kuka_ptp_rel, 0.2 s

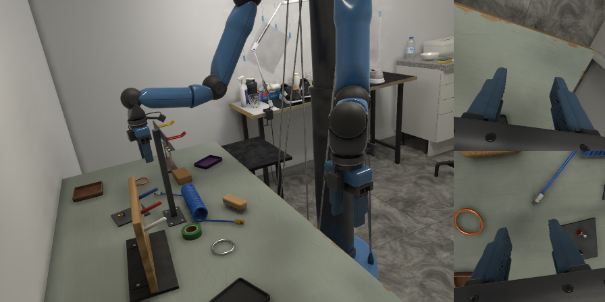R joints 14 25 76 0 -103 0, 566 -336 156, -3 1 -100, 24 97 0, 46. L joints 29 18 88 1 -105 -43, 486 439 157, 2 0 -100, 23 97 0, 54. Torso joints 800. Base. Camera 1110 823 622, -58 -73 -36, -74 66 -13

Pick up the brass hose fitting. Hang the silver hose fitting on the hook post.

R: PTP_REL {A1 -0.01, A2 0.23, A3 -2.18, A4 0.06, A5 1.56, A6 6.36}
L: PTP_REL {A1 -4.76, A2 -3.14, A3 2.48, A4 0.44, A5 1.04, A6 -0.92}
L: GRIP(45.9)
